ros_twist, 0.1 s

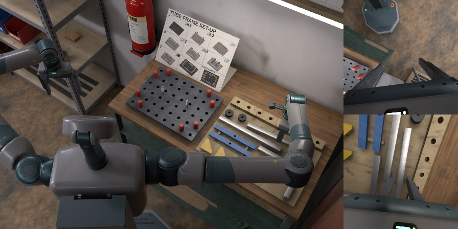R 368 -751 62, 0 0 -100, 85 -52 0, 41. L 524 236 238, 0 0 -100, 0 100 0, 128. Base. Camera -490 -259 1510, 57 1 -82, -2 -100 -2

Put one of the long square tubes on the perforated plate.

right_twist: {linear: {x: -0.001, y: 0.000, z: -0.063}, angular: {x: 0.00, y: 0.00, z: 0.00}}
right_gripper: {position: 0.041}
left_twist: {linear: {x: 0.000, y: 0.000, z: 0.000}, angular: {x: 0.00, y: 0.00, z: 0.00}}
left_gripper: {position: 0.128}
cmd_vel: {linear: {x: 0.000, y: 0.000}, angular: {z: 0.00}}
